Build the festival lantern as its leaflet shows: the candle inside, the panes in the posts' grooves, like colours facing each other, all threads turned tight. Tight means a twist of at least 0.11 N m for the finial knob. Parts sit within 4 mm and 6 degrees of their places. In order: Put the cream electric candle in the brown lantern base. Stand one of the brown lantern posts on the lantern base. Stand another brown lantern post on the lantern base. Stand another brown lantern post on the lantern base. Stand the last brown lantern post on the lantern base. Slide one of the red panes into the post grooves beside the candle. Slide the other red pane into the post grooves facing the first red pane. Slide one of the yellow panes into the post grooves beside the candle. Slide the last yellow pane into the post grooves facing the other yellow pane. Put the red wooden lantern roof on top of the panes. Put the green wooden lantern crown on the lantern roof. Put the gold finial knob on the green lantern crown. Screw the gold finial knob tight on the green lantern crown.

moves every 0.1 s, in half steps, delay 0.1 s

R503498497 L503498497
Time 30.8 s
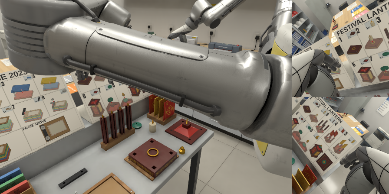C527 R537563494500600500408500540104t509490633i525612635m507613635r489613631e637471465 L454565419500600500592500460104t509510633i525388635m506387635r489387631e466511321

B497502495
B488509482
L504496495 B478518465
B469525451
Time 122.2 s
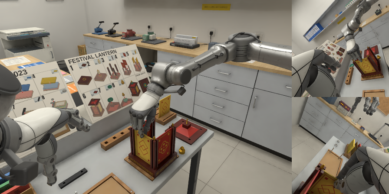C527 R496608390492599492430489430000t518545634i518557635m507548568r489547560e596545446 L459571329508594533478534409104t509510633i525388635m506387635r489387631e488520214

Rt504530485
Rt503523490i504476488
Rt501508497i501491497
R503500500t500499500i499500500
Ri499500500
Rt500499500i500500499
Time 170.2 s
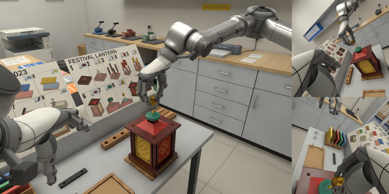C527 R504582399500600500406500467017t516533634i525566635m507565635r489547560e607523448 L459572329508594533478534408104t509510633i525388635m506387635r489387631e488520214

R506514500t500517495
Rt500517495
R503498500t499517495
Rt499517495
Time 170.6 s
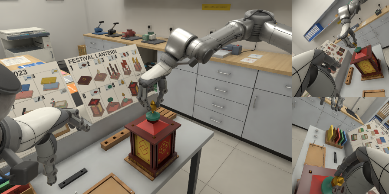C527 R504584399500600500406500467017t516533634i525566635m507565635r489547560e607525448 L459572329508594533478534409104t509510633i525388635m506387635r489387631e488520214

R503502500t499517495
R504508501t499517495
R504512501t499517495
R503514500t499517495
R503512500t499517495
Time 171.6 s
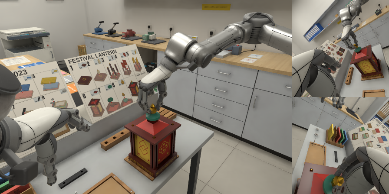C527 R504587399500600500406500467017t516533634i525566635m507565635r489547560e607527449 L459572329508594533478534409104t509510633i525388635m506387635r489387631e488520214

R503500500500536500500t499517495
R504500498500560500500t499517495
R504500498500580500500t499517495
R504500498500592500500t499517495
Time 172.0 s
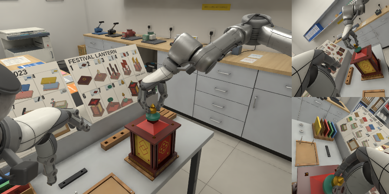C527 R505587399500600499400500508017t516533634i526566635m507565635r489547560e604529448 L459572329508594533478534409104t509510633i525388635m506387635r489387631e488520214

R504500498503596500500t499517495e435496471
R501500498503596500500t499517495
R501500498503596500500t499517495e418484452
R503498497501598498500t499517495
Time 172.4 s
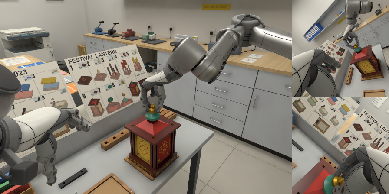C527 R505587399500600499430500572017t516532634i526566635m507565635r489547560e590527441 L459572329508594533478534408104t509510633i525388635m506387635r489387631e487520214

R501498498501598498500t499517495e419464434
R501500498501596498500t499517495e426418417
R501498498501596498500t499517494m499493497e434402405
R503498500503596497500t499517494e437414397
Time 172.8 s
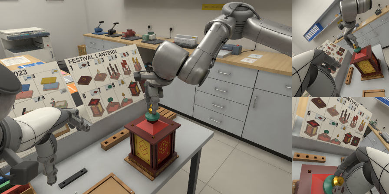C527 R505587399499600499496501600017t516532634i526566635m507565635r489547560e575513425 L459572329508594533478534408104t509510633i525388635m506387635r489387631e487520214

R503498500503598497500t499517494e443426391
R503496500501588498500t498517495e451436393
R501496498500572500500t498517495e462452405
R502496501502550501500t498517495e473474433
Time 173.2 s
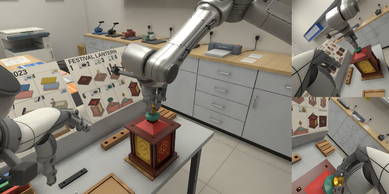C527 R505587399500600499557500582017t516532634i526566635m506565635r489547560e565499405 L459572329508594533478534408104t509510633i525388635m506387635r489387631e487520214

R503496500t498517495
Rt498517495
R503496500500500500500t498517495
Rt498517495
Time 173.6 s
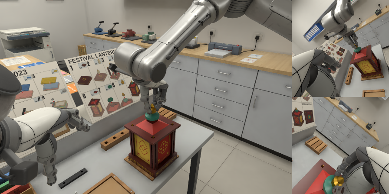C527 R504587399500600500564500576017t516532634i526566635m506565635r489547560e564497401 L459572329508594533478534409104t509510633i525388635m506387635r489387631e488520214

Rt498512497i499494498m500495498
Rt499504499i500498499m500499499
Rt500499500i500501500m500501500
hold
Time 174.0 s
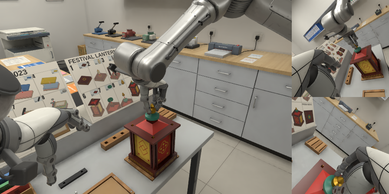C527 R504587399500600500564500576019t515531634i526567635m506566635r489547560e564497401 L459572329508594533478534409104t509510633i525388635m506387635r489387631e488520214

Rt500499500i500501500
Ri500501500m500501500
Rt500497500i500503500m500503500
Rt499494500i500508500m500510500r500498503
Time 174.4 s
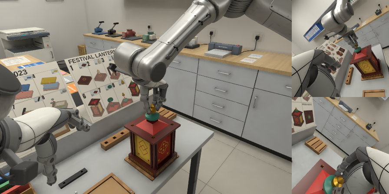C527 R504587399500600500564500576023t515530634i526569636m506568636r489547560e564497401 L459572329508594533478534409104t509510633i525388635m506387635r489387631e488520214

Rm500511499r500499505
Rt500497500m500507500r500499506
Rm500501500r500499506
Rt500501500r500499505
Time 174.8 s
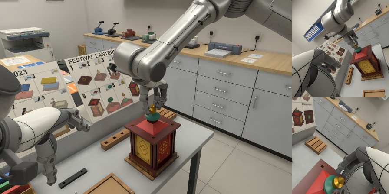C527 R504587399500600500564500576036t514525634i526576636m506578635r489545567e564497401 L459572329508594533478534409104t509510633i525388635m506387635r489387631e488520214

R504500501500494500500r500498504
R504500501500472500500
R503498500500446500500
R504496501500420500500e532476527
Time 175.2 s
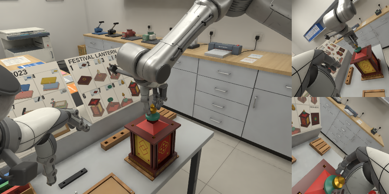C527 R504587399500600500547500588035t514525634i526576636m506576635r489543571e566495403 L459572329508594533478534409104t509510633i525388635m506387635r489387631e488520214

R504498501499404502500
R506498500499396502500
R506498500499396502500e561492564
R504500501499396502500
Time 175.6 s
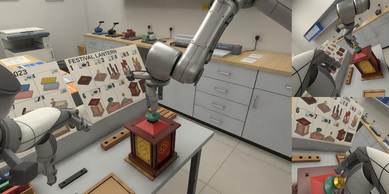C527 R504587399501600500473500596035t514526634i526576636m506576635r489543571e578491414 L459572329508594533478534409104t509510633i525388635m506387635r489387631e488520214

R503500500499396502500e570514578
R504500501499396502500
R504498501499396502500e574526573
R506498502496396502500
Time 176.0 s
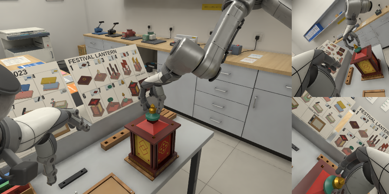C527 R504587399501600501413500549035t514526634i526576636m506576635r489543571e594494429 L459572329508594533478534409104t509510633i525388635m506387635r489387631e488520214

R504498501496400502500e556512539
R503500503497416503500
R502498501499432502500
R503500500497438500500
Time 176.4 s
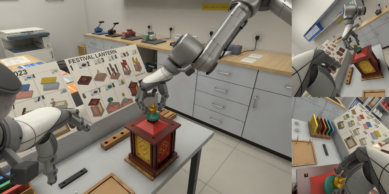C527 R505587399501600501401501486035t514526634i526576636m506576635r489543571e601493433 L459572329508594533478534409104t509510633i525388635m506387635r489387631e488520214

R497496503499450502500e478460461
R498492506500464503500e500524518
R504498501500468500500e511566552
R509500502498468499500
